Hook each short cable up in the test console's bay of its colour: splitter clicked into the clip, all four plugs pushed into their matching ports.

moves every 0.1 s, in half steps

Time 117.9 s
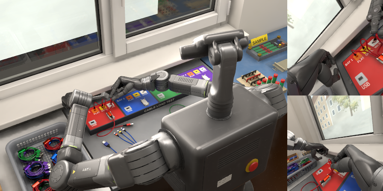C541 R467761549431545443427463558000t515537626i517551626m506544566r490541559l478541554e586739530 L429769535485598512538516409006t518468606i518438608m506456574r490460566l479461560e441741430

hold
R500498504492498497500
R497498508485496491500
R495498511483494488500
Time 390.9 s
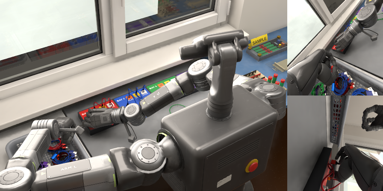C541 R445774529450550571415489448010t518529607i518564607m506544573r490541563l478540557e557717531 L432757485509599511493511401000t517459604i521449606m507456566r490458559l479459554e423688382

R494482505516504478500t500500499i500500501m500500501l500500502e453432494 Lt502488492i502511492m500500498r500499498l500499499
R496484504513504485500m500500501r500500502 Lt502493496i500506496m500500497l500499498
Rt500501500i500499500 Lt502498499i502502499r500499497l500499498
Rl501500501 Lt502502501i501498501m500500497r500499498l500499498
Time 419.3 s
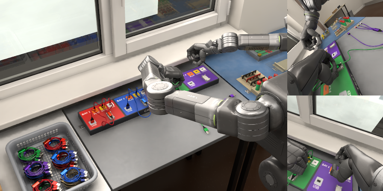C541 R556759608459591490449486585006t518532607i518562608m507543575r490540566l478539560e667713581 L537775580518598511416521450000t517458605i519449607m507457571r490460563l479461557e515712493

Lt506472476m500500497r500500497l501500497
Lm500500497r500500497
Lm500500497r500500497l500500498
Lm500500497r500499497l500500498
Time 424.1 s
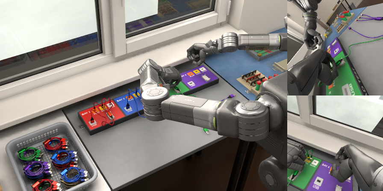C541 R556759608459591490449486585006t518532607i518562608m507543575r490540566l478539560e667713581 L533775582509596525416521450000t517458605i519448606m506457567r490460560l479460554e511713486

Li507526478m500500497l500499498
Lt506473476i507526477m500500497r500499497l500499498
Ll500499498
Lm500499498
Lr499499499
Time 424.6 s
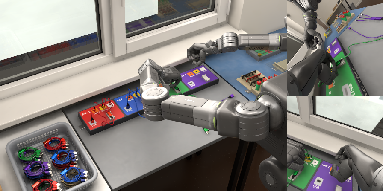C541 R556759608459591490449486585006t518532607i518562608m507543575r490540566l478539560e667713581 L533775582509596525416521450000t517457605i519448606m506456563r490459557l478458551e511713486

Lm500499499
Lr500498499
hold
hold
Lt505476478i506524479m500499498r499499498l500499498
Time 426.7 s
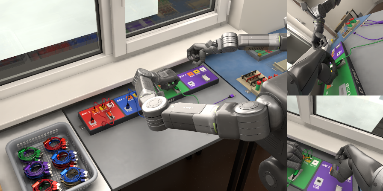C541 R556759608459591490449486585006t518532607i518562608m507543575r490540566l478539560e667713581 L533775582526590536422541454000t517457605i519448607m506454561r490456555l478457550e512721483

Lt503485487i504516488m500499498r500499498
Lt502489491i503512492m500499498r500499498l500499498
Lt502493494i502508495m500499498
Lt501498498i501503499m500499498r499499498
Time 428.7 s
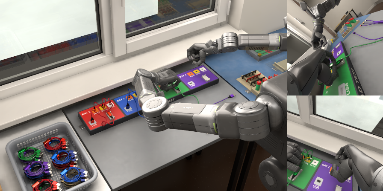C541 R556759608459591490449486585006t518532607i518562608m507543575r490540566l478539560e667713581 L533775582526590536421541454000t517461604i521448606m507454560r490456554l477457549e512722483

Li499497502m500501505r500502503l501501503
Lt502490494i502509494m500501506r500502505l501502505
Lt504478484i504519484m500501504
Lt506473477i507523477m500500501r500500501l501500501
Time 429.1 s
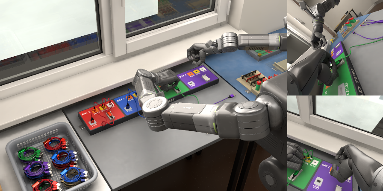C541 R556759608459591490449486585006t518532607i518562608m507543575r490540566l478539560e667713581 L533776582526590536421541454000t518459603i520449605m507456566r490458559l478459554e513722483

Lt505477481i506520482m500500497r500499497l500499498
Lt504481485i505517486r500499497
Lt503485489i504514490l500499498
Lt502489492i503510493m500499497r499499498l500499498
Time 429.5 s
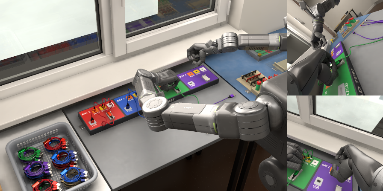C541 R556759608459591490449486585006t518532607i518562608m507543575r490540566l478539560e667713581 L533776582526590536421541454000t517458603i519449606m507456563r490457556l478458551e513722483

Lt501494495i501506495r499499498
L502498498496500502500t501498498i502502499m500499497r499499498l500499498
L504500500492502503500t500503501i501497502m500499498r500499498l500499498
L506498501490502503500t499504501i499496502m500500501r500499500l500501500
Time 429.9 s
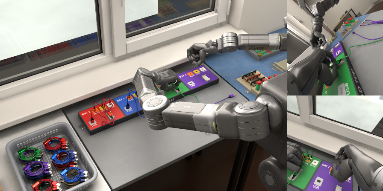C541 R556759608459591490449486585006t518532607i518562608m507543575r490540566l478539560e667713581 L533776582525591532421538453000t518460603i521448606m507454559r490456554l478457549e513721484

L508498501488502505500m500501504r500501503l501502503
L510496501484504505500t501493497i501506497m500502506r500502505l501502505
L508496501483504508500t504480487i504517487m500501505
L508498501483504508500t506472477i505525477m500500502r500501501l501500501
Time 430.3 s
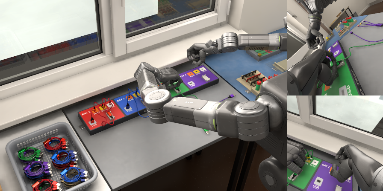C541 R556759608459591490449486585006t518532607i518562608m507543575r490540566l478539560e667713581 L535776582521595522418530451000t517459603i521449605m507456565r490458559l478459553e514718488

L508496499483504508500t505476481i504521482m500499498r500499497l500499498
L508498499484502505500t505480485i505518485r500499497
L510498499488502505500t504484488i504515488m500500497l500499498
L510500497492502503500t504488491i504511491m500499497r500499498l500499498
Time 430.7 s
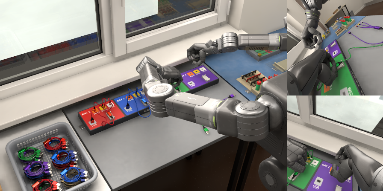C541 R556759608459591490449486585006t518532607i518562608m507543575r490540566l478539560e667713581 L536776581518598512416522450000t516458603i519449606m507455563r490457556l478458551e516715493

L512500495t503492495i503507495r500499498
L512500495t502497497i502503498m500499497r500499498l500499498
L512500495t501499500i501501500r500499498
L508500495t504486492i504512492m500500501r499500500l500501501
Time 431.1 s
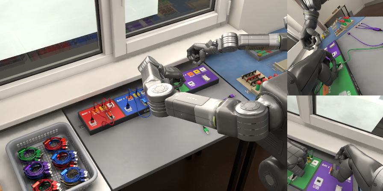C541 R556759608459591490449486585006t518532607i518562608m507543575r490540566l478539560e667713581 L538776581518598511416521450000t517459603i521449605m507454559r490456554l477457549e516714493

Lt506476482i505521482m500501503r500501502l501501502
Lt506473478i506524478
Lt507473478r500500501
Li507525477
L500504498t507473477
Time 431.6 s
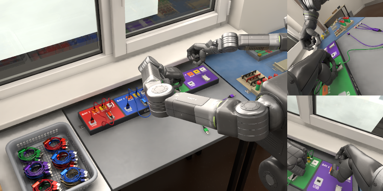C541 R556759608459591490449486585006t518532607i518562608m507543575r490540566l478539560e667713581 L538776580518598511416521450000t516457604i519448606m507455562r490457556l478458551e516714492

L500508496
L498512496i507526476
L498518496
L497526494t507473477i507527476
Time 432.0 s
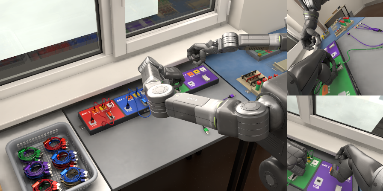C541 R557759608459591491449486585006t518532607i518562608m507543575r490540566l478539560e667713581 L538776580519598511416522451000t516457604i519448606m507455562r490457556l478458551e516715492

L497532492
L497538492
L497544492
L499548492
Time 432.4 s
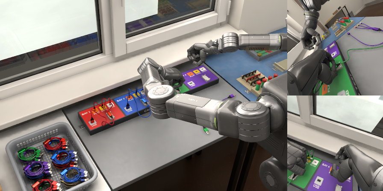C541 R557759607459591491449486585006t518532607i518562608m507543575r490540566l478539560e667713581 L537776580519597513416523451000t516455603i519445605m507455562r490457556l478458551e516716492

L499550492t507475479
Li507529478
hold
hold
L501534494t507477481i507530480
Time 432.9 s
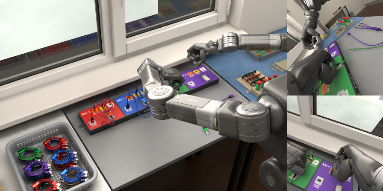C541 R557759607459591491449486585006t518532607i518562608m507543575r490540566l478539560e667713581 L537776580519597513416523451000t516454602i519444605m507455562r490457556l478458551e516716492

L502522498e504498504
L504510500t507478482i507529481
L504502502
L502500502
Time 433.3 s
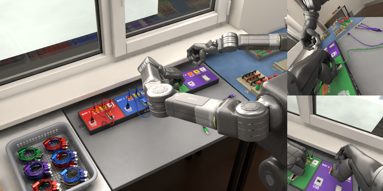C541 R556759608459591490449486585006t518532607i518562608m507543575r490540566l478539560e667713581 L538776580518598511416521451000t516455605i519447607m507455562r490457556l478458551e516714492

L498500502i507527479
L494500503506498499500t507476479i507526478
L490498501512496497500
L488500499519496492500
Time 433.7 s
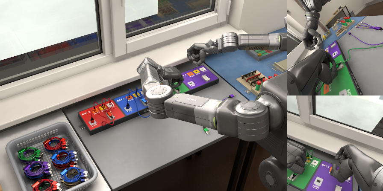C541 R557759608459591490449486585006t518532607i518562608m507543575r490540566l478539560e667713581 L536775581520597516417525450000t516456605i519447607m507455562r490457556l478458551e515715491

L488500499525494490500
L490500499529494489500
L490500497527494491500
L492500497518496494500
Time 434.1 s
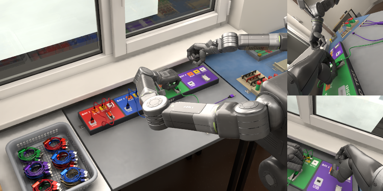C541 R556759608459591491449486585006t518532607i518562608m507543575r490540566l478539560e667713581 L534776582525590534421540453000t516456605i519447607m507455562r490457556l478458551e513721484

L494500499
hold
hold
hold
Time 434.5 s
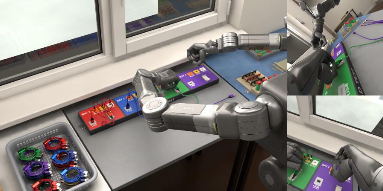C541 R556759608459591490449486585006t518532607i518562608m507543575r490540566l478539560e667713581 L533776582526590536421541454000t516456605i519447607m507455562r490457556l478458551e513722483

hold
L502494498t506479482i506523481m500499498r500499498l500499499
L504490498498500500500t505483486i505520485m500499497l500499498
L510486501484504505500t504488489i504516489r500499498
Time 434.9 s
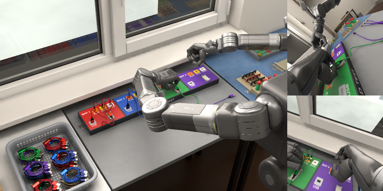C541 R556759608459591490449486585006t518532607i518562608m507543575r490540566l478539560e667713581 L534775581526590534421540453000t516456605i519448607m507454560r490456554l478457549e512722483

L520486502471506511500t503492493i503511493m500499498r500499498l500499498
L524488504467508513500t502496496i502506496m500499498
L520496500469506513500t501501499i501501499r499499498l499499499
L512496499481504508500t501502500i501499500m500501502r499500501l501501502
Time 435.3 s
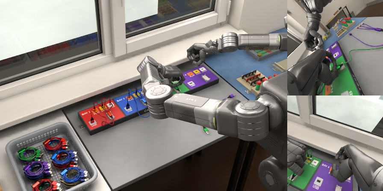C541 R557759608459591490449486585006t518532607i518562608m507543575r490540566l478539560e667713581 L537774581519597513416522450000t516459605i521449607m507454559r490456553l477456548e515715491

Lm500502505r500501504l501503504
Lm500502507r500502505l502503505
Lt501495497i500504497m500501506r500502505l501502504
Lt503485489i503514489r500501503l501501503
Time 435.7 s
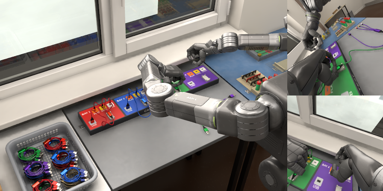C541 R556759608459591490449486585006t518532607i518562608m507543575r490540566l478539560e667713581 L538774581518598511416521450000t517459604i520448606m507456566r490458559l478459553e516714492

Lt505477480i505521480m500500501r500500501l500500501
Lt505480484i505518484m500500497r500499497l500499498
L498500496508498497500t504484489i505514489r500499497
L489502495521496492500t503489492i504511492
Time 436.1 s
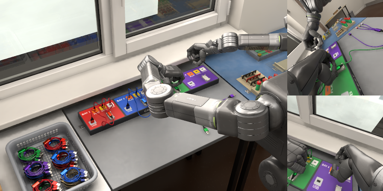C541 R557759608459591490449486585006t518532607i518562608m507543575r490540566l478539560e667713581 L537774581519597515417524450000t516458604i519448606m507456564r490458557l478459552e515715492

L481504492531494489500t502493495i502507495m500500497r500499498l500499498
L479504490535492487500t501498498i502502498r500499498
L483506492527494489500t501503501i501498501m500499497r500499498l500499498
L493506495t501503501i501497502m500499500l501500500
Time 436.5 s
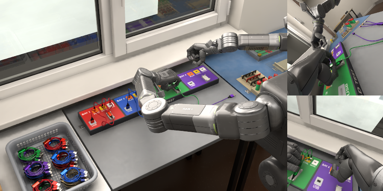C541 R556759608459591490449486585006t518532607i518562608m507543575r490540566l478539560e667713581 L533775581526590535421541454000t517460604i521447606m507455561r490457555l478457550e512722482

L502504500504500500500m500500503r500501502l501501502
L506502501t501496498i501504498m500501506r500502504l501502504
L506504501t503484490i503515489
L506504499t505475482i505522481m500500502
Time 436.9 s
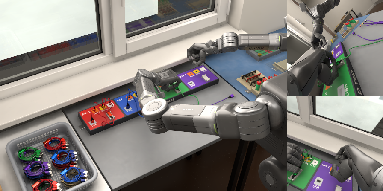C541 R557759608459591490449486585006t518532607i518562608m507543575r490540566l478539560e667713581 L534776581526590536421541454000t517459603i520449605m507456566r490458559l478459553e513723482

L504504498m500499498r500499498l500499498
L504506500t504481487i505517487m500500497e500498504
L504508500t503486490i504514490m500500497e500498504
Lt502490493i503510493m500500497r500499498l500499498e502500504
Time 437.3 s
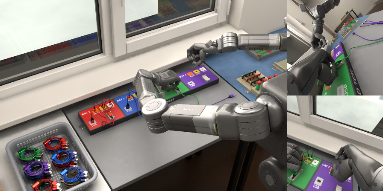C541 R556759607459591490449486585006t518532607i518562608m507543575r490540566l478539560e667713581 L534776581526590536421541454000t517458603i519448606m507456563r490457557l478458551e512723482

R502496500 L504510500t502495497i503506497r500499498
Lt501499500i501502500m500499497r499499498l500499498
Lt500503501i500498502r499499498l500499499
Lm500500502r500500501l501501501
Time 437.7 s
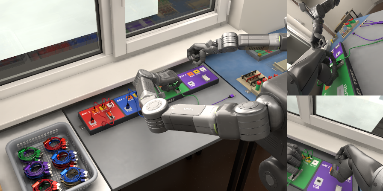C541 R556759608459591490449486585006t518532607i518562608m507543575r490540566l478539560e667713581 L534776581526590536421541454000t517460604i521448606m507455560r490456554l478457549e512723482

Lm500501505r500501503l501502503
Lt501495498i501504498m499501506r500502505l501502504
Lt503484490i503513491l501501504
Lt505476481i505520482m500500501r500500501l500500501
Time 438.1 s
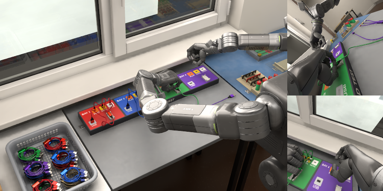C541 R557759608459591490449486585006t518532607i518562608m507543575r490540566l478539560e667713581 L535777581526590536421541454000t517459603i520449605m506456566r490458559l478459553e513723482

Lt504480484i504518485m500500497r500499497l500499498
Lt504484488i505514490r500499497
Lt503488491i504511493
Lt502492495i502507496m500499497r500499498l500499498
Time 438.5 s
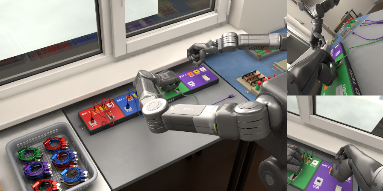C541 R557759608459591490449486585006t518532607i518562608m507543575r490540566l478539560e667713581 L535777581526590536421541454000t516459603i520449605m506456563r490457556l478458551e513723482

Lt502497497i502503499r500499498
Lt501501500i501498502m500499497r500499498l500499498
L502500498492500503500t501503501i501497503m500499500l501500500
L504500498483502508500m500501503r500501502l501501502
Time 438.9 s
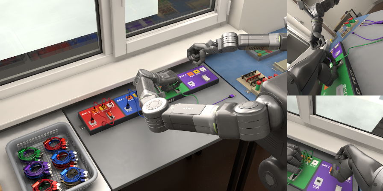C541 R556759608459591490449486585006t518532607i518562608m507543575r490540566l478539560e667713581 L534777581525591533421539453000t517461604i521448606m506454560r490456554l478457549e513723483

L506500497477506510500t500499500i500500501m500501506r500502504l501502504
L510500499475506510500t502486492i502511493r500502504l501502504
L510500501475506508500t504477483i504519484
L510500501477504508500t505476481i505520483m500500499r500499499l500499499
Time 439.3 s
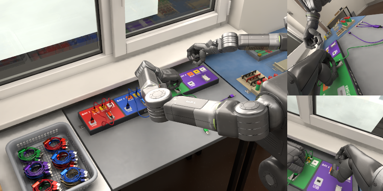C541 R556759608459591490449486585006t518532607i518562608m507543575r490540566l478539560e667713581 L535777580520597516417525451000t517460603i520449605m506456566r490459559l479460553e515717489

L510498501484502505500t504480485i505516487m500500497r500499497l500499498
L508500499494502505500t503484489i504513491
L508500497t503485490i504513491m500500497r500499498l500499498
L510500499t505476481i506521483m500499498r499499498
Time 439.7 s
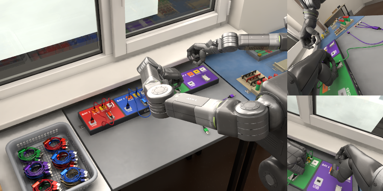C541 R556759608459591490449486585006t518532607i518562608m507543575r490540566l478539560e667713581 L537777580518598511416521450000t517459604i520449605m506455562r490457556l478458551e516715492

L510500499t506475480i506522482
L512500501m500499500
Lt506474480i506523481m500500501r500500501
Ll500500501
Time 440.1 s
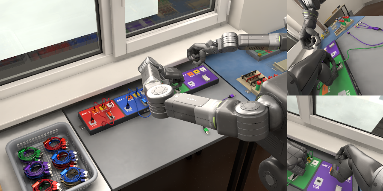C541 R556759608459591490449486585006t518532607i518562608m507543575r490540566l478539560e667713581 L538776580518598511416521450000t517459604i520449606m506455562r490457555l478458550e516715492

hold
Lt506474479
Lt506474479i506524480
Li506523480
L502506498t505478483i505520484m500499498r500499498l500499498
Lt504482486i504517487
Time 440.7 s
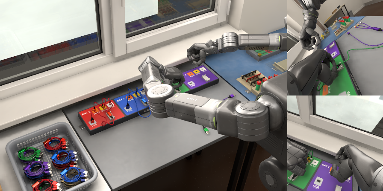C541 R557759608459591490449486585006t518532607i518562608m507543575r490540566l478539560e667713581 L538776581518598511416521451000t517458605i519449607m506455562r490457556l477458551e516715492

Lt503486490i503513491m500499497r500499498
Lt502491493i502509494r500499498l500499498
Lt502496496i502504497m500499498
Lt501501499i501500500
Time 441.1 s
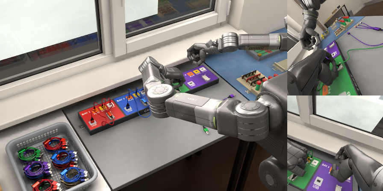C541 R557759608459591490449486585006t518532607i518562608m507543575r490540566l478539560e667713581 L538776581518598511416521451000t517459604i521449605m506454559r490456553l477456548e516715493

Lt500502500i500498501m500501502r500500501l501502502
Li499498502m500502505r500501504l502503504
Lm500502507r500502505l502503505
Lt502495498i501506497m500501506r500502505l501502505
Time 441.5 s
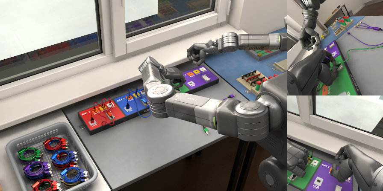C541 R557759608459591490449486585006t518532607i518562608m507543575r490540566l478539560e667713581 L538776581518598511416521451000t517459603i520447606m506456565r490458558l479459552e516715493

Lt503484491i503515489
L500510496t505476483i504523481m500500501r499500500l500500501
L499516494t506475481m500500498r500499498l500499498
L499522494t506475482i505523481m500500497
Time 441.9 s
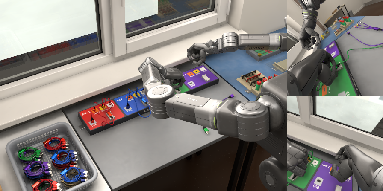C541 R557759607459591491449486585006t518532607i518562608m507543575r490540566l478539560e667713581 L538777580518598512416521451000t516458603i520448606m506456566r490458558l478459553e516716492

L499526494r500499498
L500500500500500500500i506524481m500499498r500499498l500499499
Lt507475481
Li506524479
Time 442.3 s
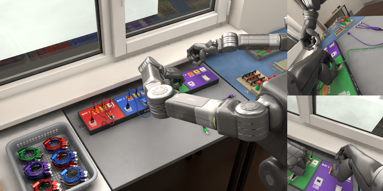C541 R557759608459591490449486585006t518532607i518562608m507543575r490540566l478539560e667713581 L538776581518598512416521451000t516457604i519448607m506455563r490457556l478458551e516716492

R502494498
Lt507476479
hold
L502508498
L501514494
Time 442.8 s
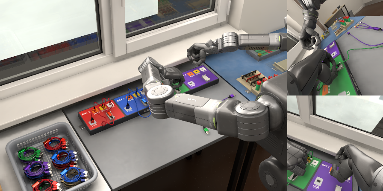C541 R557759608459591490449486585006t518532607i518562608m507543575r490540566l478539560e668713581 L538776581518598512416521451000t516457604i519448607m506455563r490457556l478458551e516716492

L501520494
L499526492t507475480i506525479
L499532492
L499536492
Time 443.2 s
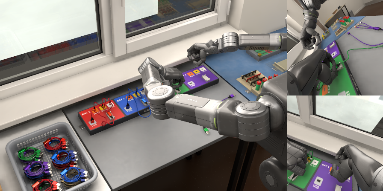C541 R557759608459591491449486585006t518532607i518562608m507543575r490540566l478539560e667713581 L538776581518598513416522450000t516457604i519448607m506455563r490457556l478458551e516716492

L499538492
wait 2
L501540490
L501544490
hold
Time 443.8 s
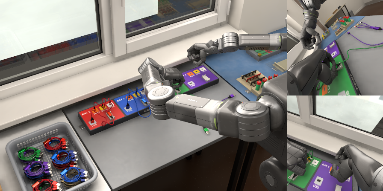C541 R557759607459591490449486585006t518532607i518562608m507543575r490540566l478539560e667713581 L538776581518598513416522450000t515456604i519447606m506455563r490457556l478458551e516717492

L501546490
hold
Lt507476482
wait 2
L501532492
L504518496
L504508498
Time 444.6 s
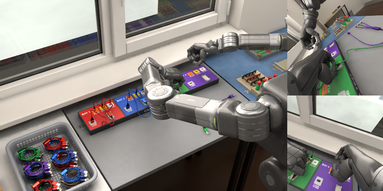C541 R557759608459591490449486585006t518532607i518562608m507543575r490540566l478539560e667713581 L538776580518598512416521450000t515456604i519447606m506455563r490457556l478458551e516717492

L504500498t507476481
L504496500
L504492500t507476479
L504488500i506526478
